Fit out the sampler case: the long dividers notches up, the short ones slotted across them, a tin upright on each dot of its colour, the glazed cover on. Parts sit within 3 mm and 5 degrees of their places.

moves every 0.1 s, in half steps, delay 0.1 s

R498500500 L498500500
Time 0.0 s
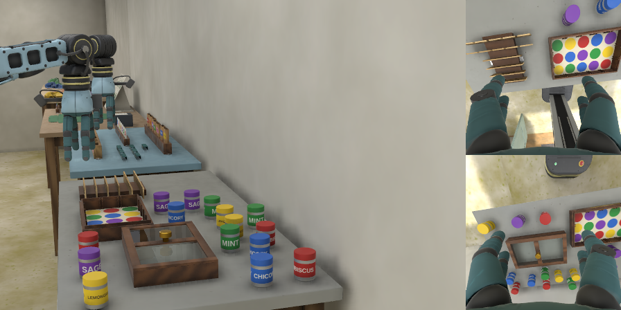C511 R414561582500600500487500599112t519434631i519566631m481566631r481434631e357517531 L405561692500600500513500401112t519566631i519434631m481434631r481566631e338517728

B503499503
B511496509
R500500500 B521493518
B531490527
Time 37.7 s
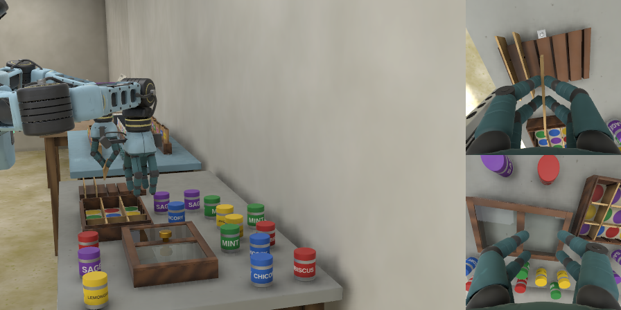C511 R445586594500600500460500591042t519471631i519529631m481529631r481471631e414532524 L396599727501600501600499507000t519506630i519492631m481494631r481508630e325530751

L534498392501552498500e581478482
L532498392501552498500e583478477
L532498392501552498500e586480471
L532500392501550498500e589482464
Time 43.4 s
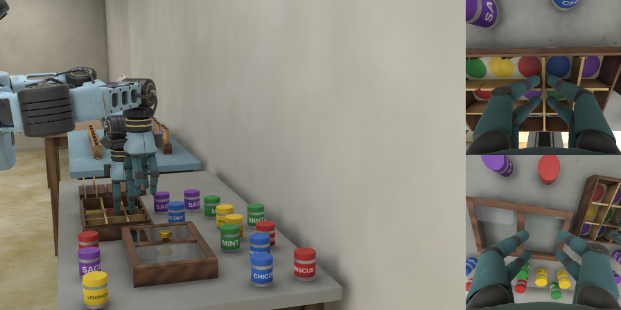C511 R445586594500600500460500591042t519471631i519529631m481529631r481471631e414532524 L425612646499600501526501403012t519514631i519486631m481487631r481514631e386535706

L467450573500456500500
L459470589500452500500
L455486598500450500500
L451494603500448500500e437478585
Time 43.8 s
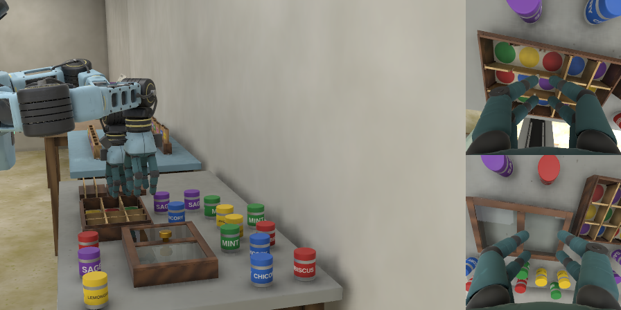C511 R445586594500600500460500591042t519471631i519529631m481529631r481471631e414532524 L420604657500600501546501411014t519516631i519485631m481485631r481515631e380529716

L451498603500448500500t500499500
L450500605500448500500
L451500603499450502500
L450500605499450502500
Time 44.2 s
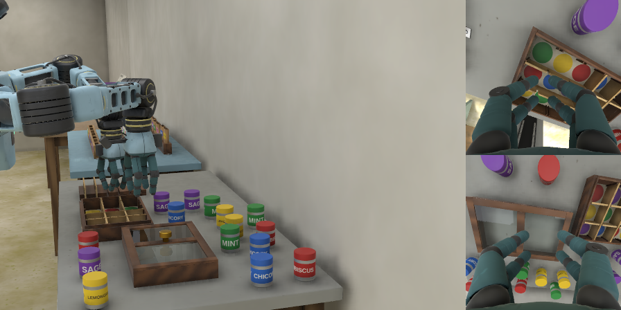C511 R445586594500600500460500591042t519471631i519529631m481529631r481471631e414532524 L413604673500600500569500428013t519515631i519485631m481485631r481515631e370526729

L452500605501450503500r500500501
L450502605502448501500
L450502605502448501500
L453500604502448501500e403502548
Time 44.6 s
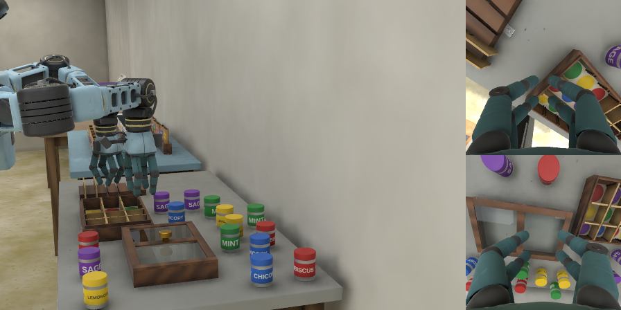C511 R445586594500600500459500591042t519471631i519529631m481529631r481471631e414532524 L405604689500600500586500449013t519515631i519485631m481485631r481515631e356526740

L453500604500448500500e403504539
L453500604500450500500
L451502603500450500500
L451500603502450501500
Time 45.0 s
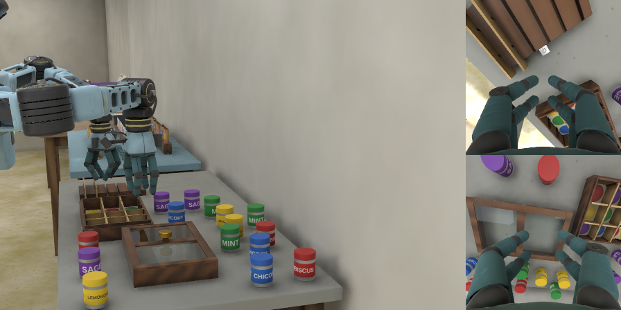C511 R445586594500600500459500591042t519471631i519529631m481529631r481471631e414532524 L398604706500600499597500475013t519515631i519485631m481485631r481515631e340527748

L451502603502448501500
L451502603502448501500
L451506603502448501500
L452514599502452501500
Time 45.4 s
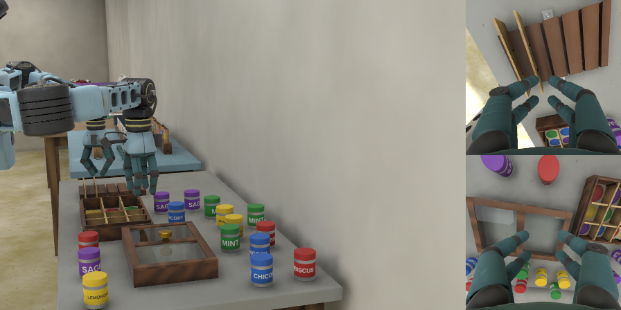C511 R445586594500600500459500591042t519471631i519529631m481529631r481471631e414532524 L392604720500600499600500499013t519515631i519485631m481485631r481515631e324531751

L460534583502458501500
L470554561502468501500
L482560536
L490554517
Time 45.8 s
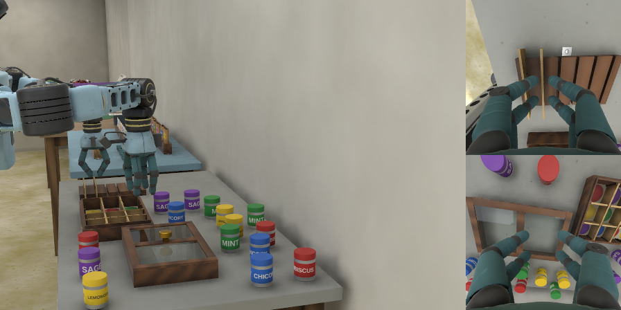C511 R445586594500600500460500591042t519471631i519529631m481529631r481471631e414532524 L385609735500600500597500525013t519515631i519485631m481485631r481515631e313535751

L495534506
hold
hold
hold
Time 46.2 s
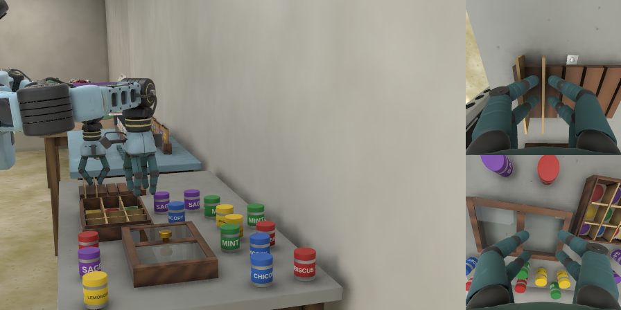C511 R445586594500600500460500591042t519471631i519529631m481529631r481471631e414532524 L384615736500600500596500527013t519515631i519485631m481485631r481515631e313537751

hold
L500500500
hold
Lt500496501i500504501m500505500r500494500
L499502497
L499504497t500495500i500504500m500505500r500494499
L499506497t500494500i500506500m500505500r500494500
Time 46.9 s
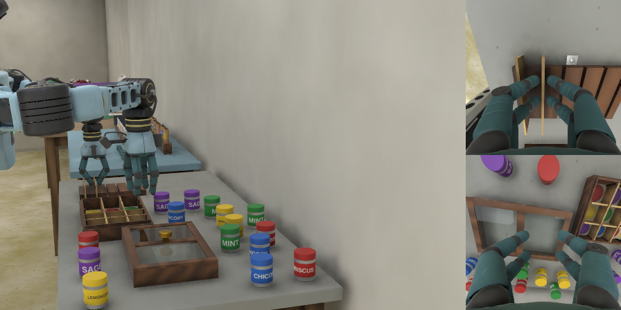C511 R445586594500600500459500591042t519471631i519529631m481529631r481471631e414532524 L384615736500600500596500527008t519512631i519488631m481488631r481512632e313537751

Lt500494500i500506500m500505500r500494500
L498500499t500497500i500505500m500501500r500499500
L498484499t500495497i500508496m500509496r500491496
L498458499t500489493i500517490m500518490r500483490
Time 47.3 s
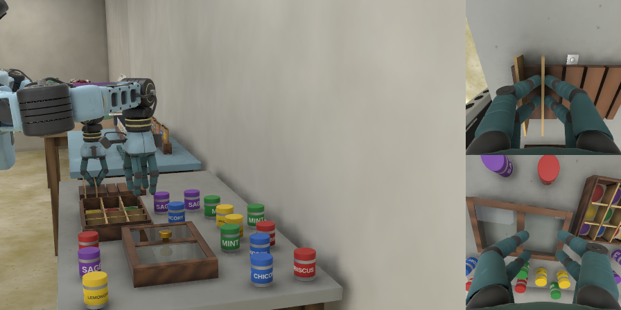C511 R445586594500600500459500591042t519471631i519529631m481529631r481471631e414532524 L385616736500600500596500527001t519508632i519491632m481491632r481508632e313537751

L501430494498504499500t500484490i500524485m500525485r500476485
L505410485500512500500t500485492m500523486r500477486
L513414466500524500500t500486493i500522487m500523487
L523436445503536499500
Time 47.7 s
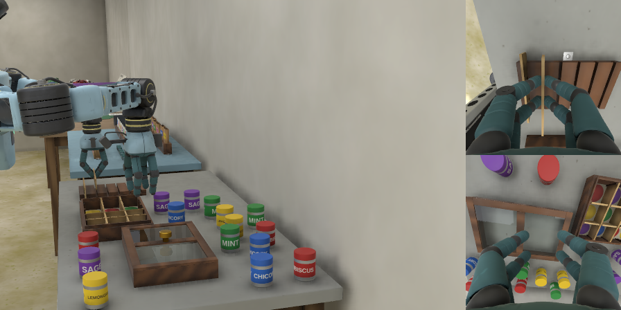C511 R445586594500600500460500591042t519471631i519529631m481529631r481471631e414532524 L385609736500600500597500526000t519506630i519492631m481492631r481506631e311536751

L531460426503544499500
L536480416503548499500
L538490412501550498500
L539496410501552498500e579472495
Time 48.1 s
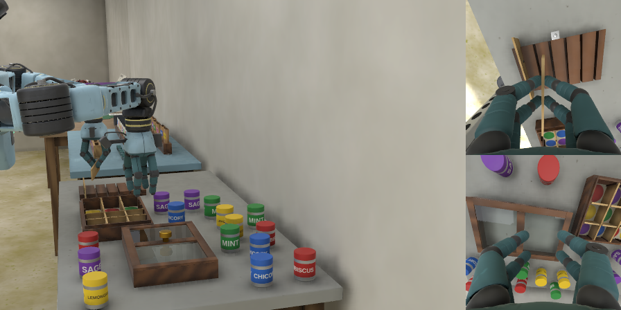C511 R445586594500600500460500591042t519471631i519529631m481529631r481471631e414532524 L389599726501600501600499504000t519506630i519492631m481492631r481506631e318533751

L539498410501552498500
L539500410501552498500
L539500410501552498500
L539500410501552498500
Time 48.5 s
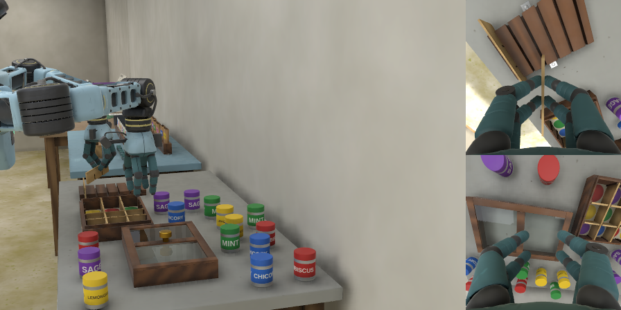C511 R445586594500600500460500591042t519471631i519529631m481529631r481471631e414532524 L396598711502600502597499476000t519506630i519492631m481492631r481506631e331528750

L539498410501550498500
L539498410501550498500
L537500409501552498500e587486459
L539500410501552498500
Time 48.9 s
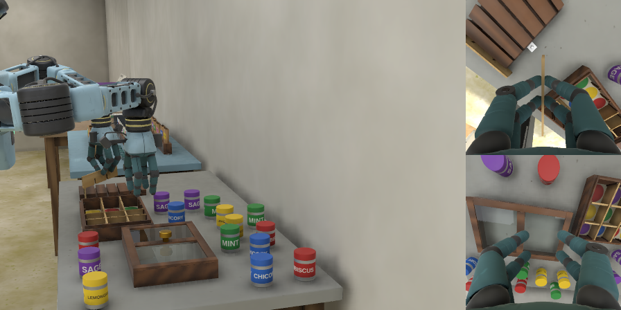C511 R445586594500600500460500591042t519471631i519529631m481529631r481471631e414532524 L403598697503600503586499449000t519506630i519492631m481492631r481506631e346526746

L539500410501552498500
L539498410501550498500
L537498409501550498500
L536498411501552498500
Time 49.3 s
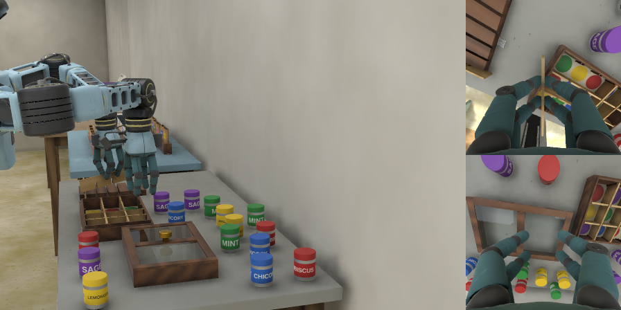C511 R445586594500600500460500591042t519471631i519529631m481529631r481471631e414532524 L409598683504600503568499427000t519506630i519492631m481492631r481506631e359525738

L538500412501552498500
L538504412501552498500
L536510416502548496500
L532520425499540497500
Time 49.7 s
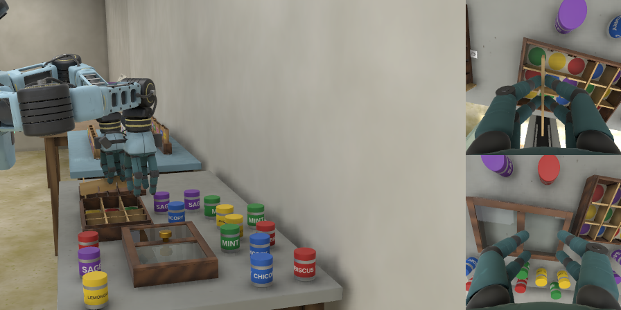C511 R445586594500600500460500591042t519471631i519529631m481529631r481471631e414532524 L416598669505600503545500411000t519506630i519492631m481492631r481506631e371525728

L523524445499528497500
L513516466
hold
L500502496
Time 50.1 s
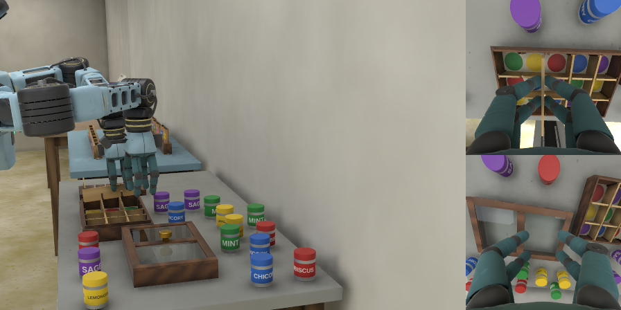C511 R445586594500600500460500591042t519471631i519529631m481529631r481471631e414532524 L420602659506600502528500404000t519506630i519492631m481492631r481506631e377528720

hold
hold
L501510498501502498500
L502520495503502499500
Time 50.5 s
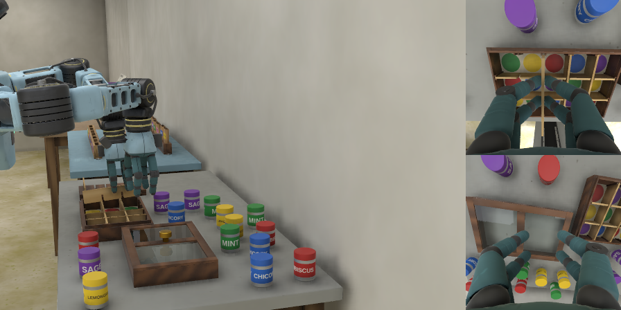C511 R445586594500600500460500591042t519471631i519529631m481529631r481471631e414532524 L421602658506600501527500404000t519506630i519492631m481492631r481506631e378528720

L502524495
L500522496502502501500e508504488
L496516498
L494512499499500502500
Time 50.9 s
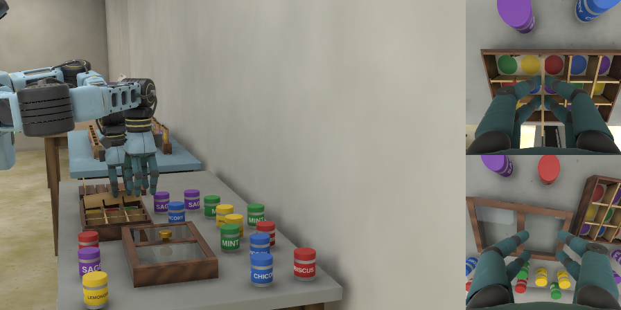C511 R445586594500600500460500591042t519471631i519529631m481529631r481471631e414532524 L421606657506600503526501404000t519506630i519492631m481492631r481506631e379529718

L496510500498500504500
L497514501497500507500
L498522499498500510500t500487494i500523487
L498530499498500510500
